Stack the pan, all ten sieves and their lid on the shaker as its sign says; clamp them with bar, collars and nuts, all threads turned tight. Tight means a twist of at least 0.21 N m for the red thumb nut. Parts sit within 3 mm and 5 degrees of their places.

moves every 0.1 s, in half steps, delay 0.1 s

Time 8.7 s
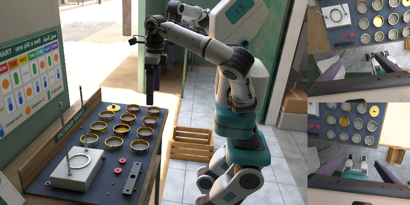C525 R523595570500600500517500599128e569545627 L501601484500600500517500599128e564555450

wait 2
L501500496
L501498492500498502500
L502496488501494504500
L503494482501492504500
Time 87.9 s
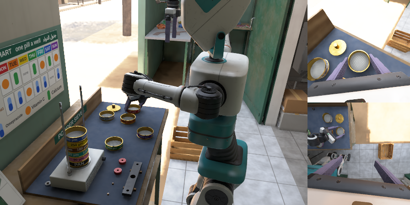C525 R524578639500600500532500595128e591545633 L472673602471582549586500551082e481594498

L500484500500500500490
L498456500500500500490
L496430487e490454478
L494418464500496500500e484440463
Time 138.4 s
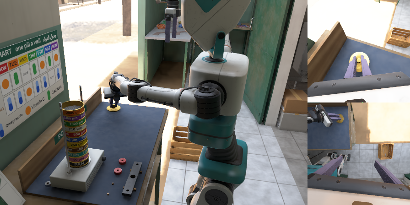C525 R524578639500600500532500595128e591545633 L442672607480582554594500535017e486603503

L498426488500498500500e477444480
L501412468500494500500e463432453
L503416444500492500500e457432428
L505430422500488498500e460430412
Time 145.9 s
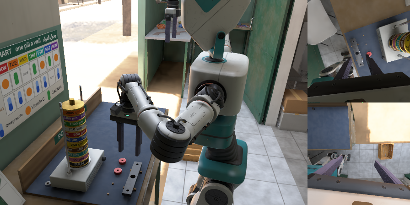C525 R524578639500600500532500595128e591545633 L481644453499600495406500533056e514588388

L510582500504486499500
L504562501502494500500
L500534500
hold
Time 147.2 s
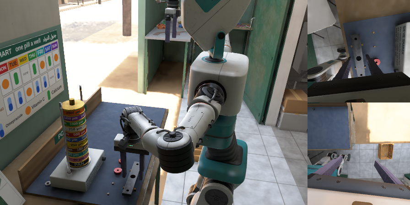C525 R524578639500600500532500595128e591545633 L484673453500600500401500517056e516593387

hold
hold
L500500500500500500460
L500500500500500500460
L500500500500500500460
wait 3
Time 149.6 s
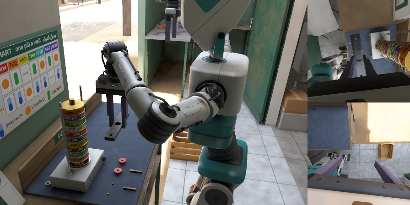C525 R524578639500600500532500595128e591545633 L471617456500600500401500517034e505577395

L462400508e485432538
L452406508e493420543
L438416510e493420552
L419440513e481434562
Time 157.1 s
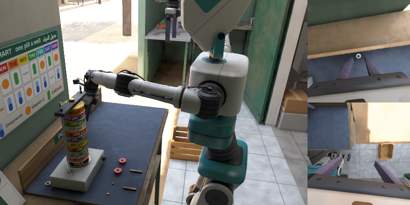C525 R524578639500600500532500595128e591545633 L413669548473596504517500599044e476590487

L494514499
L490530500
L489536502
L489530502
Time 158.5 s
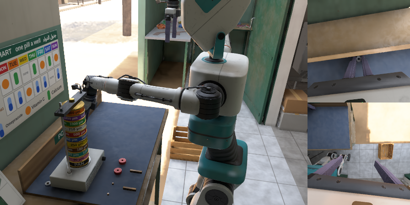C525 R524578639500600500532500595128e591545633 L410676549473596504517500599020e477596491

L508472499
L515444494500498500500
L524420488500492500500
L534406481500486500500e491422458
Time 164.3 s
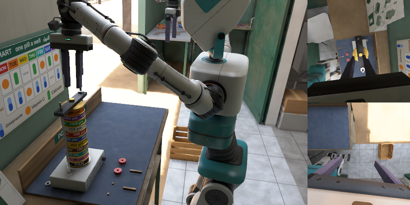C525 R524578639500600500532500595128e591545633 L432584461498599488401500517030e491546433

L499498400512500498500e520518442
L497502400513500496500e518516452
L492512401515500496500e515518460
L489526407517500497500e508526463
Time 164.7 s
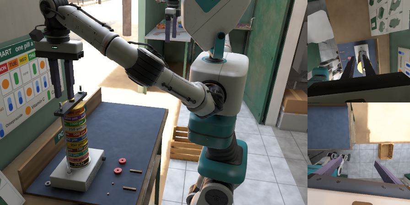C525 R524578639500600500532500595128e591545633 L432584439500600500401500517030e495550419

L485548422519500497500e502536464
L480572440519498497500
L476588460517498497500
L475596480517500497500
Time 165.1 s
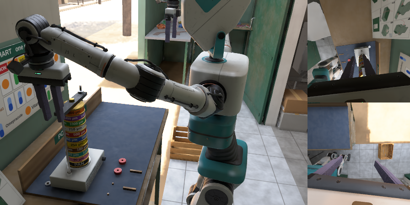C525 R524578639500600500532500595128e591545633 L428597423502599514401500516030e496558411

L475600492516500499500
L476600496514500498500
L478600498512500498500e489540494
L477602502512500498500e488538500
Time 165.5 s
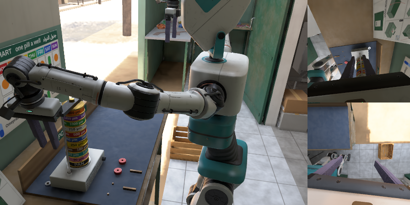C525 R524578639500600500532500595128e591545633 L423619421505597526401501517030e494569407

L479602507510500500500e486540500
L482602511508500499500e485538504
L483600515508500499500
L483600519
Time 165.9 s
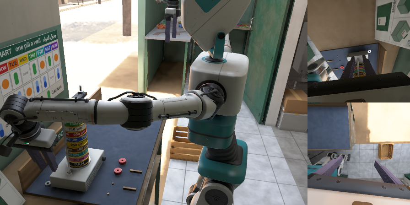C525 R524578639500600500532500595128e591545633 L419641423506594533401501517030e490577408

L484600522
L488594524502498500500
L490578521
L491560515502500502500
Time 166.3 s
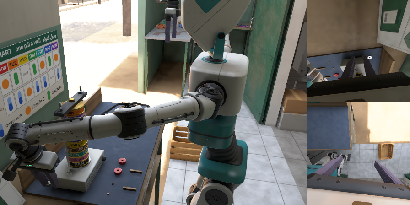C525 R524578639500600500532500595128e591545633 L416662428507593535401501516030e486587411

L495532507
hold
L500500500
hold
L500500500
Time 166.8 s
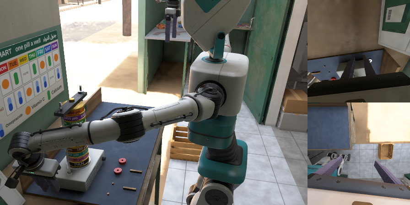C525 R524578639500600500532500595128e591545633 L415668429506593535401500517030e485590412

B501500500
B504500500
B507500500
B508500500
B509500500
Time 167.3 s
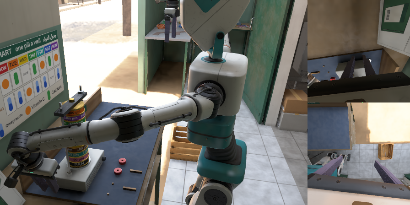C525 R523578639500600500532500595128e589545634 L414668430506593535401500517030e483590413

B509500500
B508500500
B505500500
B503500500
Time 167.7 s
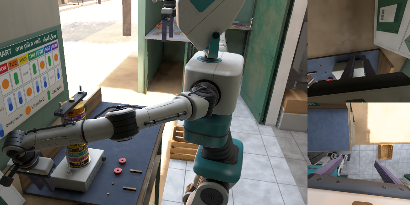C525 R519578641500600500532500595128e586545635 L410668431506593535401500517030e480590414

hold
hold
hold
hold
hold
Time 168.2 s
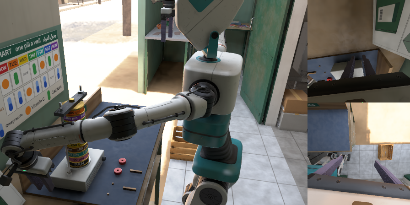C525 R519578641500600500532500595128e585545635 L409668431506593535401500517030e479590414

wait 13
L491500507498498500469
L484502513498496500500
L481504517498494500500
L481504517498494500500
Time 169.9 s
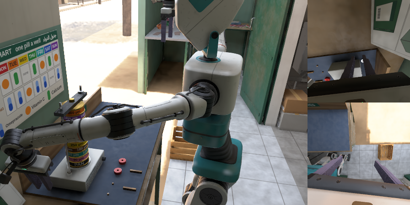C525 R519578641500600500532500595128e585545635 L407669433505594535401500515023e477591417

L481502519498494502500
L484504524500496500500
L487504530504496501500
L491508539508496499500
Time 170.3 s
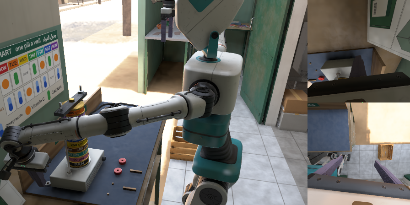C525 R519578641500600500532500595128e585545635 L404669438504594534401500511000e475592421

L499508542510498500500
L503508543512500500500
L505508543512500500500
L506512539512500498500
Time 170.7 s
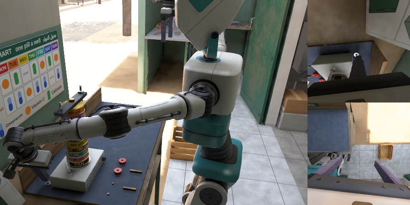C525 R519578641500600500532500595128e585545635 L403671447504591542400500510000e474594422

L505518529511500498500
L503524517506500499500
L501516508
hold
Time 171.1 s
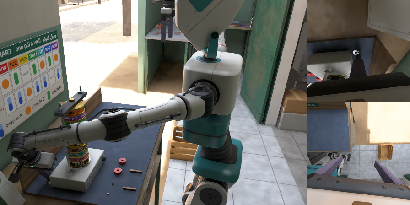C525 R518578641500600500532500595128e585545635 L404675452505588547400500510000e474597423

L500500500
hold
L501502496
L502500488498500502500
L501500480494500501500
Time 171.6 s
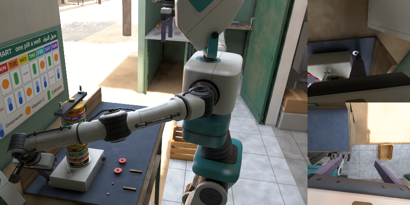C525 R519578641500600500532500595128e585545635 L404675452505588547400500510000e474598423

L498500475492500501500
L496500475492500501500
L496502473492500501500
L496502473492500501500e497490506
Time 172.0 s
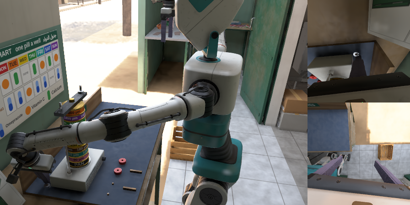C525 R519578641500600500532500595128e585545635 L404675447504590542400500510000e474597422

L496500473492500501500
L495494479492500501500
L499488484490500500500
L501482484488498502500
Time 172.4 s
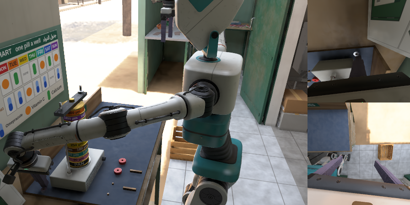C525 R518578641500600500532500595128e585545635 L403675442504593537400500510000e474595423

L502488478486496502500
L501496470486494502500
L499500467486494500500
L501500470488494500500
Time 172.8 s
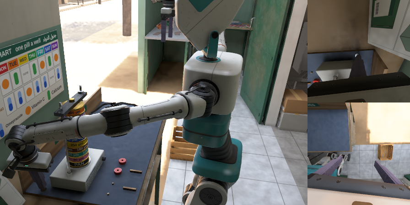C525 R519578641500600500532500595128e585545635 L403672437502596528400500507000e475591420

L501500482
hold
hold
hold
hold
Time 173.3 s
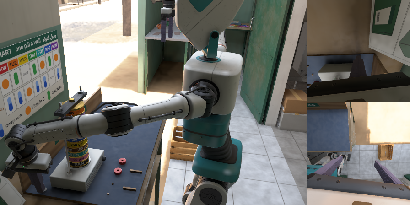C525 R519578641500600500532500595128e585545635 L404673433501597523400500504000e476590419

hold
hold
L500500502
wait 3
L500500500498500500533
hold
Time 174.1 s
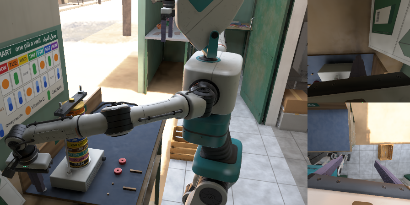C525 R519578641500600500532500595128e585545635 L404673433501597523400500504000e476590419

hold
hold
hold
hold
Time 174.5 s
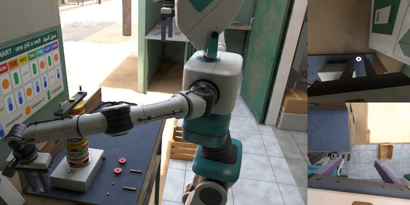C525 R519578641500600500532500595128e585545635 L404673434501598522400500504033e476590419

L501502504502502500500
L502508514504506501500
L503514519504506501500
L502518514
L501516508
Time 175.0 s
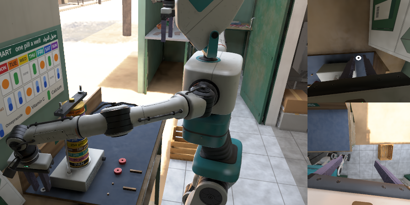C525 R519578641500600500532500595128e585545635 L404674436502597524400500508033e476591419

hold
hold
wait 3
L500500498
hold
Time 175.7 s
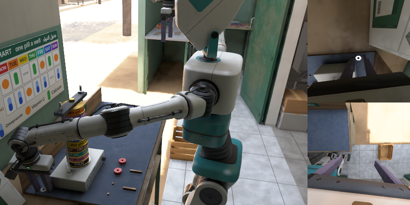C525 R519578641500600500532500595128e585545635 L404676437502597524400500508033e476592419

L500500498
hold
hold
L500500500502500500467
hold
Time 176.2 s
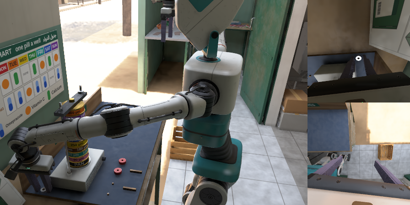C525 R519578641500600500532500595128e585545635 L404676437502597524400500508033e476592419

hold
hold
L500496498
L500474490
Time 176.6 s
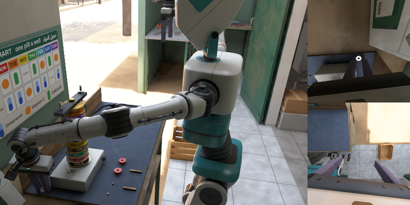C525 R519578641500600500532500595128e585545635 L404676437501597525400500508021e476592419

L501448482
L504424476500502500500
L506410475e510458489
L510404475500504498500
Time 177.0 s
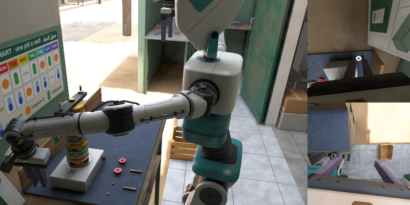C525 R519578641500600500532500595128e585545635 L404663432501597525400499508021e477588417

L516402478498504498500
L519402481498504498500
L521402485500504500500
L524404490500504500500
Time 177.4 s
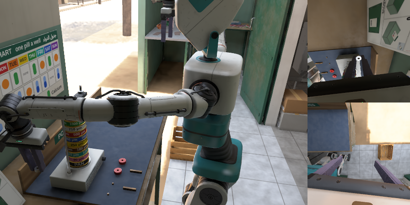C525 R519578641500600500532500595128e585545635 L408642428503597525401500511021e481579414

L528404492498504500500e517458493
L531404495e519458493
L534404502e519462493
L538406502498502498500
